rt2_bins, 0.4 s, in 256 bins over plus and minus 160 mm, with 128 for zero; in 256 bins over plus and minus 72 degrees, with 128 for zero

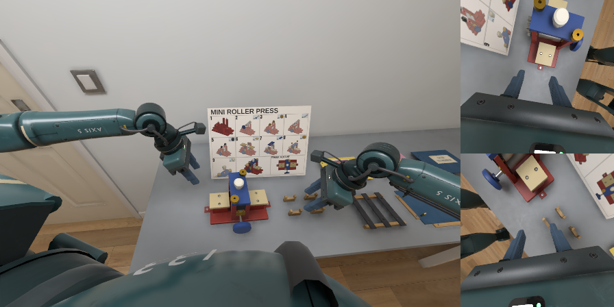R 435 -110 153, 1 35 -94, 100 -2 0, 50. L 385 237 194, 14 -30 -94, -91 -42 0, 50. Base. Camera 107 27 598, 68 23 -70, 32 -95 0

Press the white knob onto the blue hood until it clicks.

1 128 128 128 128 128 128 139 128 128 128 128 128 128 138 128 128 128
